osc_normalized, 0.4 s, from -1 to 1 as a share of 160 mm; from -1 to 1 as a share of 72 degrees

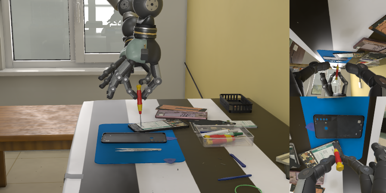R 358 46 808, -9 1 -100, -99 -6 9, 6, tips 0 -12 144, 23 78 145, 0 11 146, -23 78 145. L 348 270 788, 0 -71 -71, 100 0 0, 29, tips 0 24 129, 23 -102 129, 0 -23 131, -23 -103 129. Base. Camera 321 -1054 1051, 4 97 -22, 100 -4 0

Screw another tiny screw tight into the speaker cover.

[-0.015, -0.008, 0.003, -0.001, 0.009, 0.682, 1.00, 0.000, 0.000, 0.000, 0.000, 0.000, 0.000, 0.000, -0.003, -0.009, 0.000, 0.000, 0.000, 0.000, 0.000, 0.000, 0.000, 0.000, 0.000, 0.54, 0.000, 0.000, 0.000, 0.000, 0.000, 0.000, 0.000, 0.000, 0.000, 0.000, 0.000, 0.000, 0.000, 0.000, 0.000]
